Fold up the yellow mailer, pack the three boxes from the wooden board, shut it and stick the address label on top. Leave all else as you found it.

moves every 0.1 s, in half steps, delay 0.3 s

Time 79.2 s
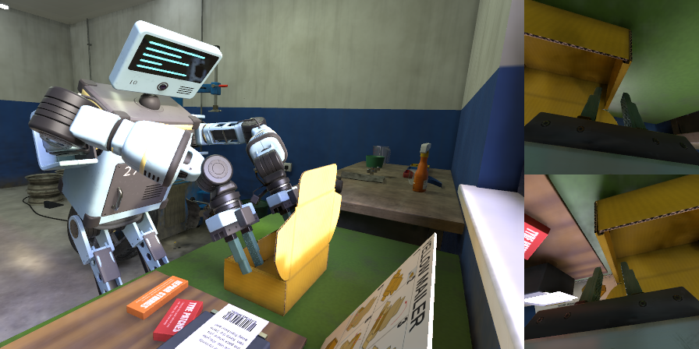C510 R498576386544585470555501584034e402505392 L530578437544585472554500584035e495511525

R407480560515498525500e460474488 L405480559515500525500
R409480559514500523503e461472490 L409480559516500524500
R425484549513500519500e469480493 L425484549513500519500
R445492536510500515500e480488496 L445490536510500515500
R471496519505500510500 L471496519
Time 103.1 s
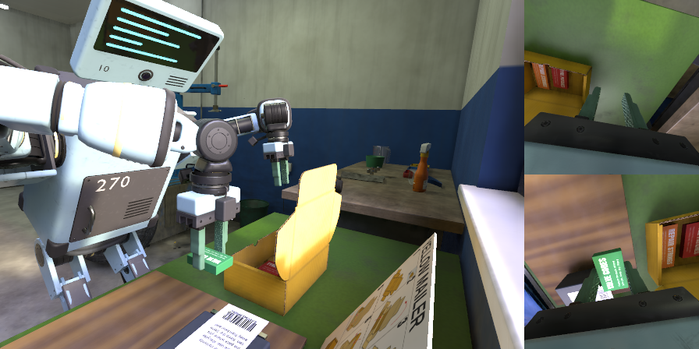C510 R481566369500600499554501584044e410500337 L518551467514599491554500584039e503501548

R564502588e568504581
R565500588
R565502590
R562508585
R559530570
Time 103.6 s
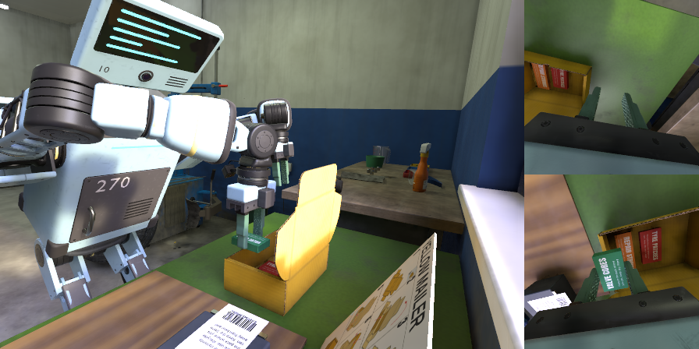C510 R499567393500600499556501583044e430502356 L518551467514599491554500584039e503501548

R550556550
R532584524
R516598503
R506588495
R501564496498500499511
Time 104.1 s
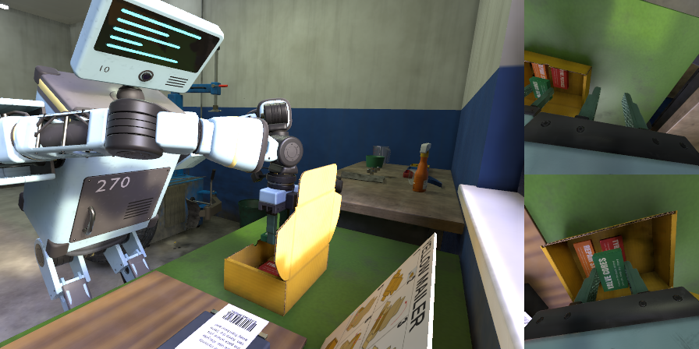C510 R514575412500600500556500583044e443511380 L519551467514599491554500584039e503501548

R500534500
hold
hold
hold
hold
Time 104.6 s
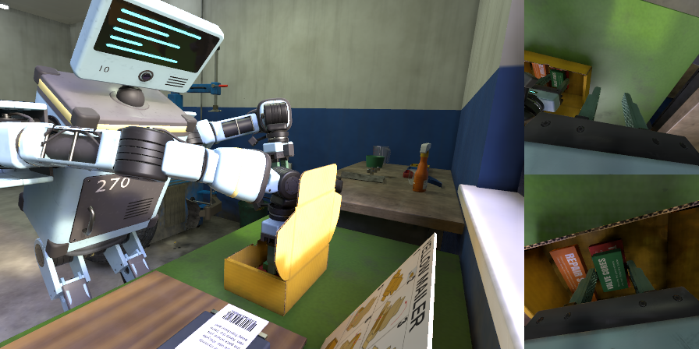C510 R515592411500600499556501583055e445522385 L519551467514599491554500584039e503501548

hold
R498454499 L507494492499490502500
R496410499 L513488483499478504500
R494392492e489430482 L521480473500468508500
R486398483502504501500 L529476467499460510500
R478412470504518501500 L532474464499456510500
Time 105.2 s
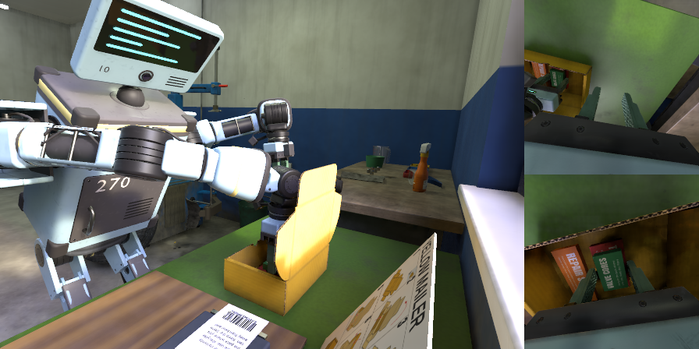C510 R515589411500600499556501583055e445520384 L519551466514599491552501586039e504501548

R468428459504534501496 L532474462499454510500
R463444449505546504500 L532474462499454510500e510478451
R460452446507554504500 L532476464497454510500e508478452
R460456446508558502500 L532478464497454510500e506480452
R460458446506558502495 L534480462499456510500
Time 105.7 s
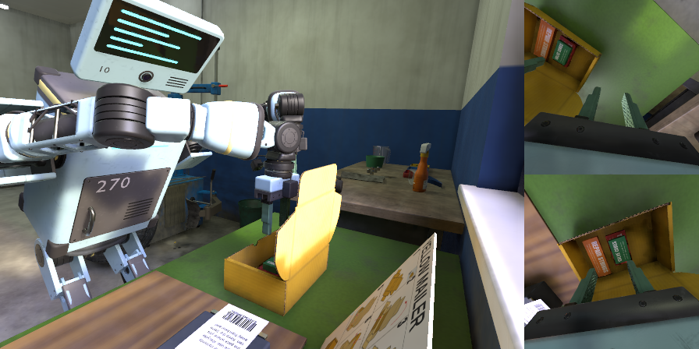C510 R510563406501600500566499575051e440504374 L527545458508600494517504598039e507496536

R460458444505558504500 L536482463499456510500
R463458443507558504500 L537486461499454510500
R476458441508558502500 L539490461499454510500
R492456437506558502495e470474476 L541492462499456510500
R516460440505556504500 L540496464497456510500
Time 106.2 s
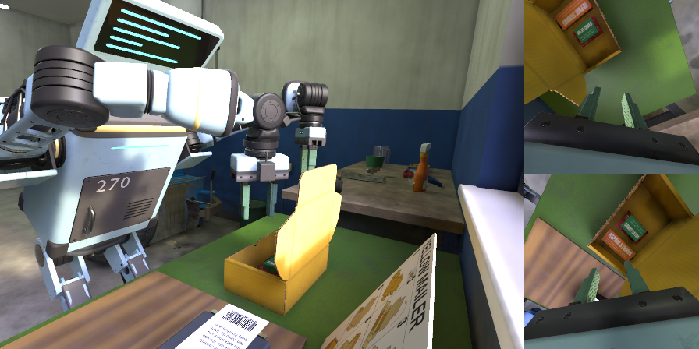C510 R499551391501600506595497531046e428495358 L536539448500600495474505596039e509492522

R539464445506556502500 L542498464498454508500
R554474451508558502500 L542502464499454510500
R559478457506556502500 L540500464499456510500
R551482467504546501500 L532500470498466508500
R538486478502532501500 L523500480499476504500
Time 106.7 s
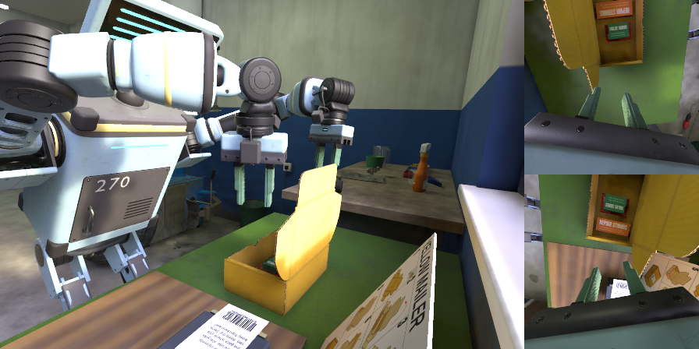C510 R500540375504599512598499478041e423490353 L546537438493599492436502577039e511492507

R519492487500516500500 L511500491499486502500
L503500497
hold
R500500500500500500500 L500500500
hold
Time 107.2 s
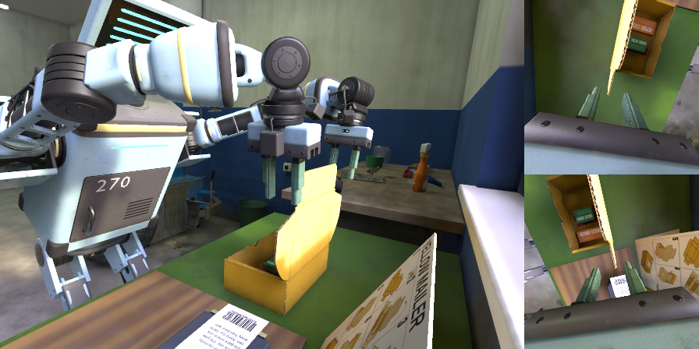C510 R511536367507599514583502444041e431494363 L554537431489599489417497555039e510494495

hold
hold
hold
R504530501500500500495 L502528501500500500497
R506558502500502500491 L504558501502498501493
R504572501501502502500 L503574503501496502500e512526510
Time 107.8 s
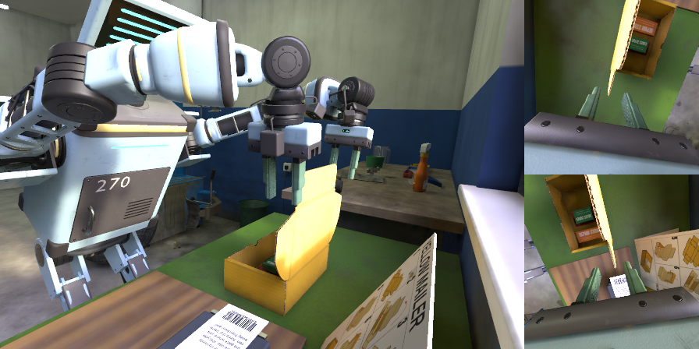C510 R511535367507599514583502444041e431494363 L554537431489599488417497555039e510494495

R500566500 L501568502e509520511
R498556501 L498554501
R498540501502502501468 L498538501500498500468
R498520501 L498520501
L500508500
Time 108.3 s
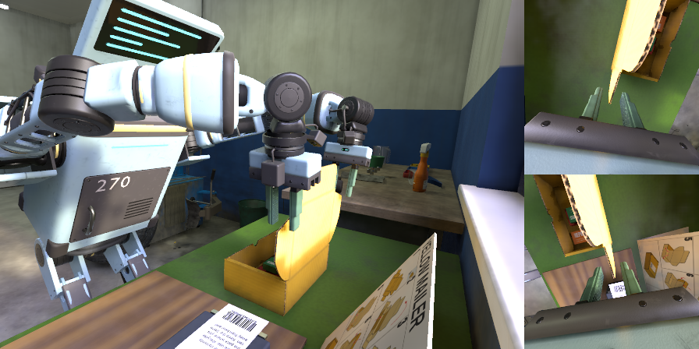C510 R512549367506599514582503444032e432499360 L555550431488599489416496554032e512499497

hold
hold
hold
R500498500498504499500 L498500499500496500500
R494498505498522499500 L493498504500478500500
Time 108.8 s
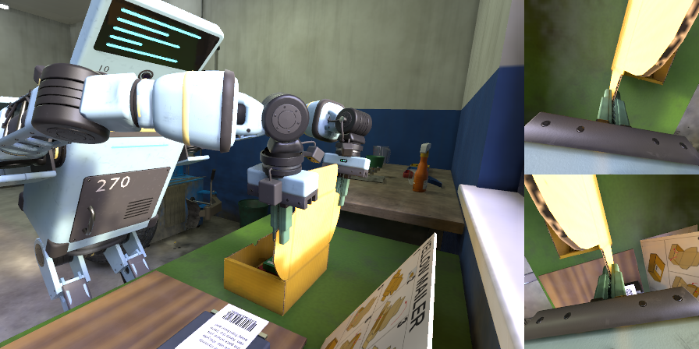C510 R511554368506599515582504443002e431502358 L554556432488599489415496553002e513501498

R488498513498544499500e478470483 L483498508501456498500
R484498518496554499500 L479498508501446498500
R484498518496556499500 L477500508501444498500
R486500519498558499500 L476500503501442498500
R490500520498558499500 L477500501501442498500
R492498521498556499500 L477500499501442498500
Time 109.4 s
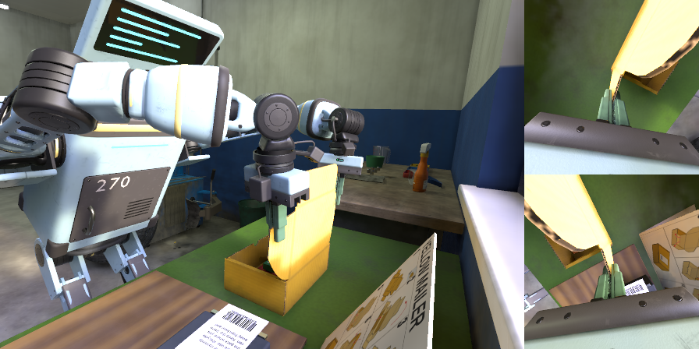C510 R509554370510599511564502423002e427497355 L551556433493599486404497529002e513499504

R493500523498556499500 L477500499500444500500e491474508
R495500524498556499500 L478500498500444500500
R498500522499558498500 L479500494501444498500
R500500521499558498500e507472531 L479500492501444498500e497490497
R503500520499556498500e509476532 L479502492500442500500e499498496
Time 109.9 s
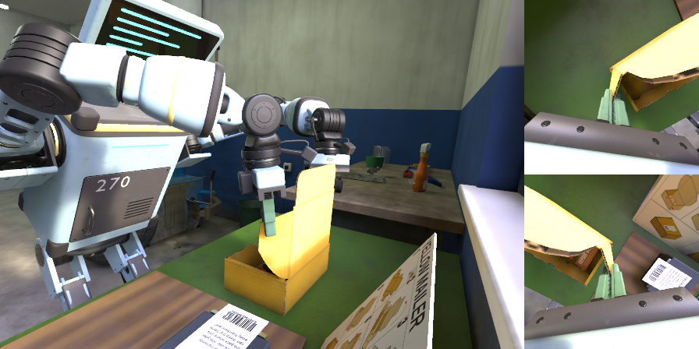C510 R506554375516599502516500401002e424489356 L545556433503599485403499477002e511493511

R504500520499556498500e512492524 L482502490498442499500
R504502520497556495500e511500518 L484502489497444497500
R494508519494544486500e498492506 L480508496491456489500e498498512
R484512520487530475500e485482494 L475514507483470478500e503510540
R473522521477516464500e480484484 L470522518476484468500e506524564
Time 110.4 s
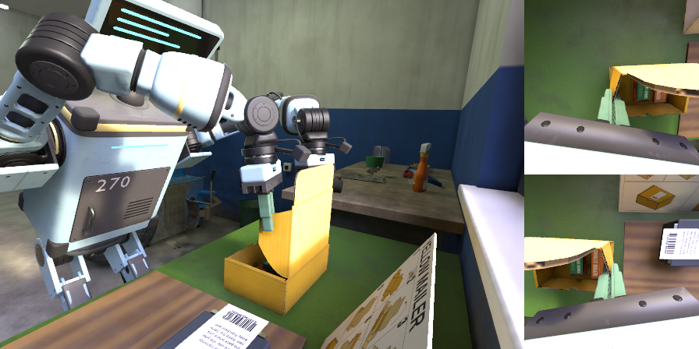C510 R507554381516598493464499407002e426484362 L540556431512598488428500431002e510490510

R468528522473506458500e483482493 L470530522472494460500e503526568
R469534520471502456500e494476515 L472536523471498458500
R470536516473500458500 L473536521473498458500
R475538513472500460500e522510523 L478538518474498461500
R478542512474502461500e536550506 L483542516474498461500
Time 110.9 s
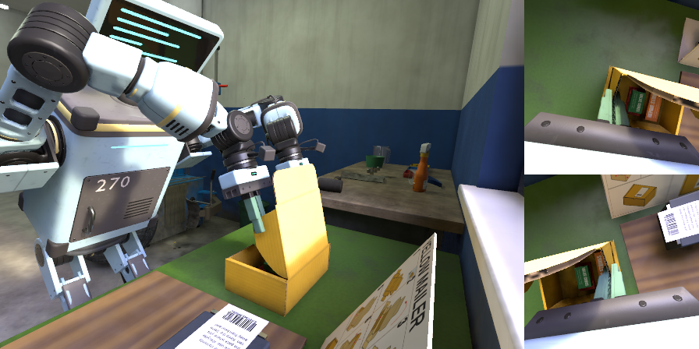C510 R503559387538588473443500418002e423480362 L533560433538589475446500416002e510492521

R485534510479502467500e536562498 L486534511476498468500
R492520506489500480500e520540496 L492518506486498483500
hold
hold
hold
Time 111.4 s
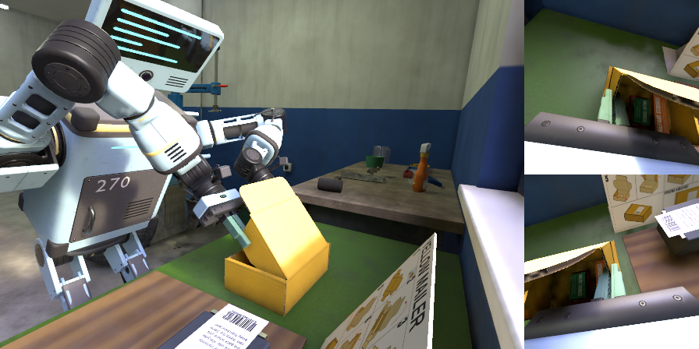C510 R497568391566560455443500418002e429486366 L527570436566561456445499416002e512504527

R498502499500500500522 L502502501
hold
hold
hold
hold
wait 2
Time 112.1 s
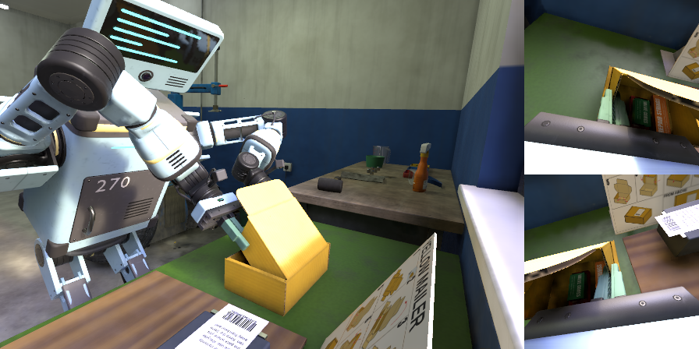C510 R497569391567558454444500417002e430488366 L526570437567559455445498416002e512505527

hold
R494494505
R481482513
R464470510
R443464487e466484461
R434468455e446492430
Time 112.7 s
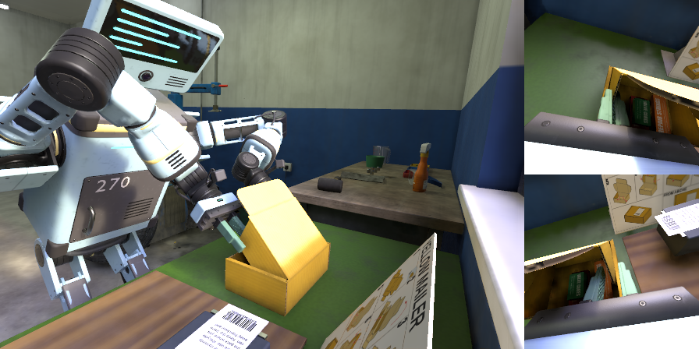C510 R496569391567558454444500417024e430487366 L526570437567559456446499416002e512505527

R439478425e429510404
R456482422498490506497e413516399
R481470446497470518500e401506412
R502456478494456527496e409502433
R522444502493450529500e433496459
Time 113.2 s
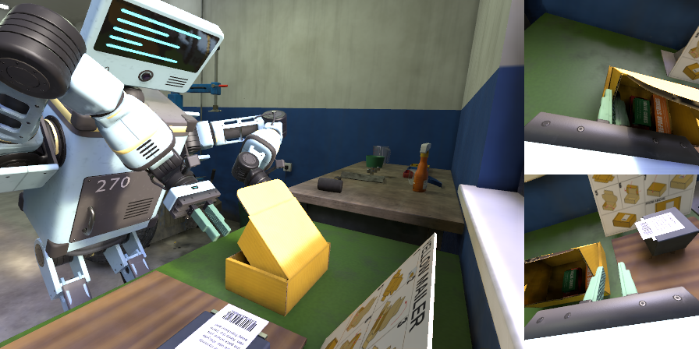C510 R482561384568558454444501417024e419485352 L526570437567559456446499416002e512505527

R531442515493448529496e458480487
R534440520493448529500
R534440520493448529496
R535440521493448529500e507486512
R536446525493448529500e529510509
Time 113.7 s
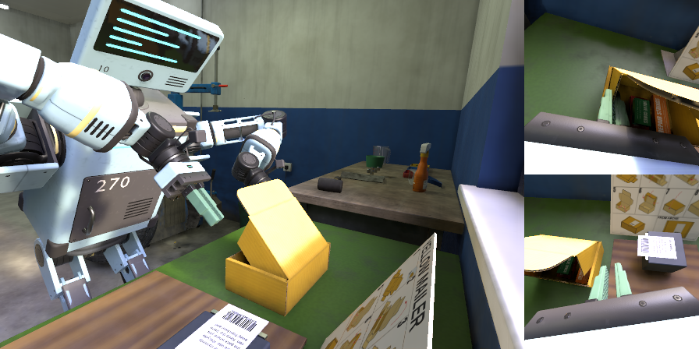C510 R483549378566572477480487403013e399484337 L526570437567559456446498416002e512505527

R535460536495446532500e551518519
R536476546495446532492
R538492555493448529500
R539502560493448529500
R537508559493448529500
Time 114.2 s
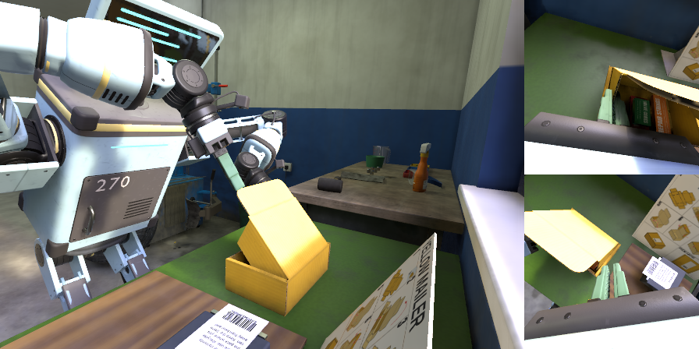C510 R492534385548588500531483406009e403482341 L526570437567559456446498416002e512505527

R534510560494450527500
R531516564493458523500
R521524563495468517500
R499534546497484510500
R486534525499496502500
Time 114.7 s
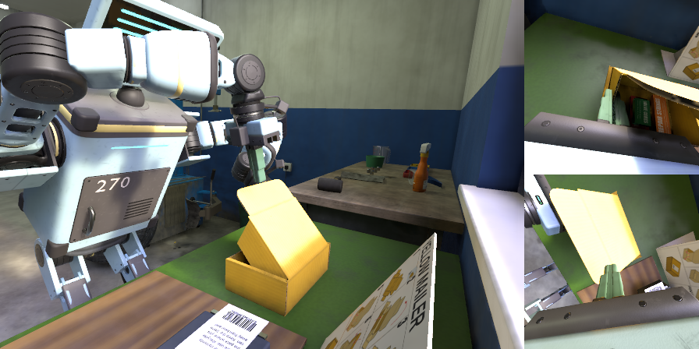C510 R502534400518598511574494433000e425487358 L526570437567559456446499416002e512505527

R489518509
hold
R500500500
hold
R498502499 L500500500500500500522
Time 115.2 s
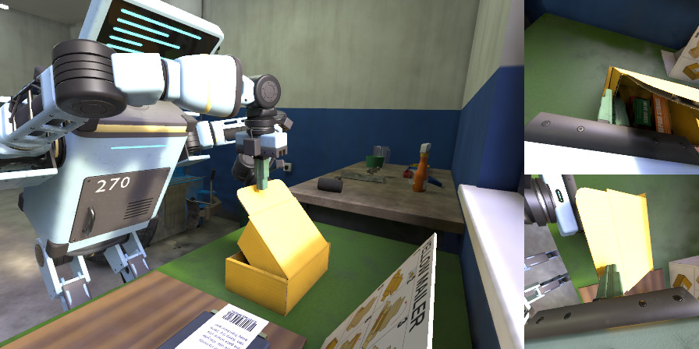C510 R502541411508599511583499445000e432492366 L526570437567559456446499416002e512505527

R495508503
R493510504 L491490510e497506516
Re498496499 L471466533e492512548
R498502501 L472454558e478506579
L511466576e462516612
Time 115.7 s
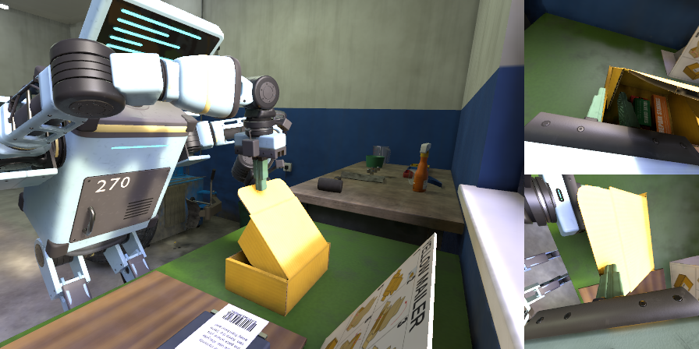C510 R502542411508599511583499444000e432492365 L526570437567559456446499416024e512505527

L551484580501502504500e447534622
L574492568502504513500
L580496534504506522500
L579500482506508529500
R496508501 L574502441507508531506
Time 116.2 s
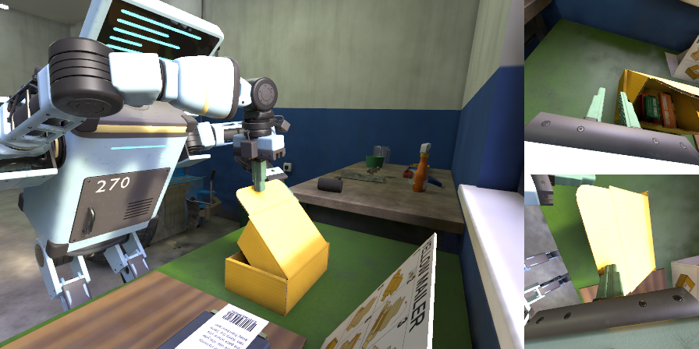C510 R501543412508599511583499444000e432491365 L529562454565561455445498416024e505510550

R485526508 L573504424507508531500e543456406
R476542516498500499500 L568506420505508531515
R474548517499500498500 L556508417505508531500
R476550516499500498500 L532516414507510531516
R477552514 L494524407507510531500
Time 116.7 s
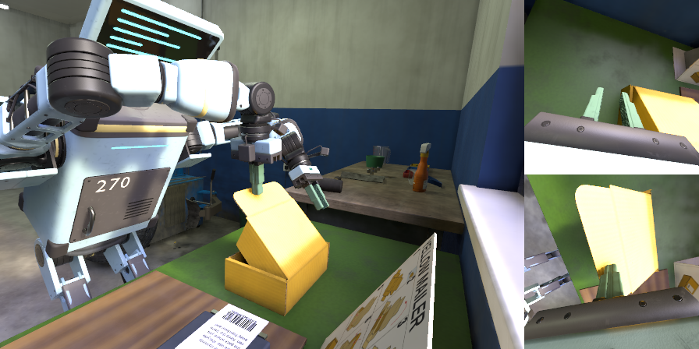C510 R499546413509599511583499445000e431492364 L550563445543579455441487420037e506506545

R481552513499500498500 L463532406507508533516
R485554510 L451534406507508533500
R485554508499500498500 L451532406506508529516e506522395
R488556505 L453534407505508525500e495520396
R492556506 L461534422503506518500e493528419
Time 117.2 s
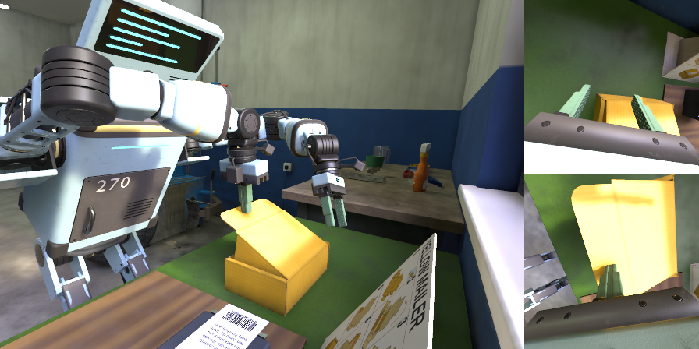C510 R493560417511599509583496444000e431495361 L551568420514590458441474424075e514506516

R494558505498500499500e508520502 L477540458e496526457
R497548503e507514504 L492546493
R499522502 L499542504
L494546507
L489528507
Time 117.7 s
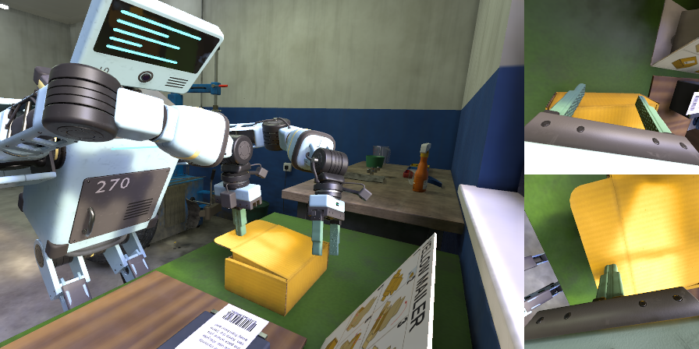C510 R491574418512599508583494444000e433501361 L542578402497592461442467426090e514513493

R498502499 L487512509
R496512501
R495522503
R499524502
R502522499
